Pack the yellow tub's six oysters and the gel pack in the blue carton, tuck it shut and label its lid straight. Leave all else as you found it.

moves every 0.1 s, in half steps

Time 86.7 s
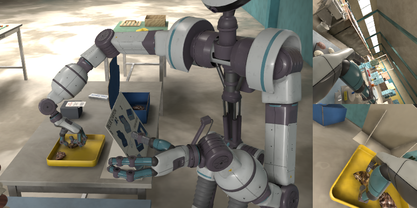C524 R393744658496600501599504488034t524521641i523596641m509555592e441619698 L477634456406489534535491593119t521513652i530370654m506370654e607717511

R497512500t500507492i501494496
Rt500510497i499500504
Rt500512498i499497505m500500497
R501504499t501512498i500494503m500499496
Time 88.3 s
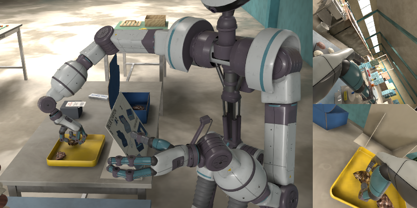C524 R392738659493600506599508494028t524527635i523596642m509555579e441615699 L477634456406489534534491593119t521513652i530370654m506370654e607717510

R506406509518484507500
R508396520521486507500
R512394533521492507500
R516396543518498507500
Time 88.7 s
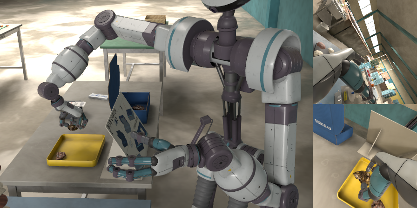C524 R394718664486597519599514504028t524527635i523596641m509555579e442596701 L477634456406489534534491593119t521513652i530370654m506370654e607717511

R518398550515504505500
R520402556515506505500
R527406557514504503500
R537412559516502499500
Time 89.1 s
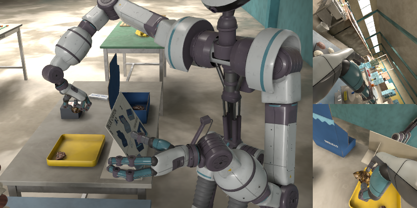C524 R399698675482594529598517503028t524527635i523596641m509555579e447571700 L477634456406489534535491593119t521513652i530370654m506370654e607717511

R550418557516498493500
R563428559517494489500
R573436558517490486500
R578444555519486482500
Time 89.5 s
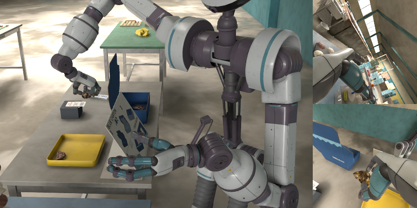C524 R412683687487591539599510510028t524527635i523596641m509555579e455553698 L477634456406489534535491593119t521513652i530370654m506370654e607717511

R585452554519484479500
R590460552520482478500
R594468551520480475500e512452472
R595474550519478473500
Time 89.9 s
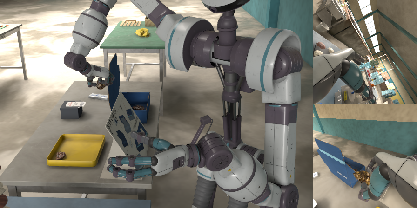C524 R428676697493587548597496522028t524527635i523596641m509555579e460541695 L477634456406489534535491593119t521513652i530370654m506370654e607717510

R594480551519476473500
R588488554517474475500
R581498561515470475500
R571510565512468478500
